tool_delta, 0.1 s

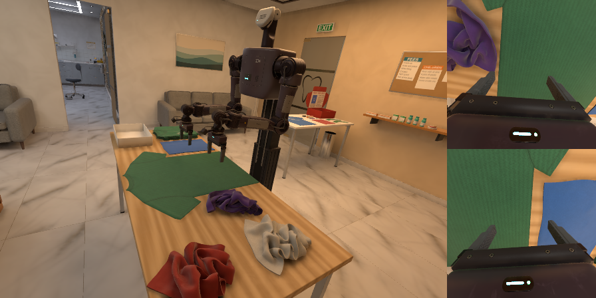R -204 498 1365, 0 100 0, -58 0 82, 110. L 4 450 1049, 0 100 0, -58 0 82, 110. Base. Camera 1423, 4 36 93, 99 -11 0

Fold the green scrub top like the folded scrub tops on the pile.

L500500500
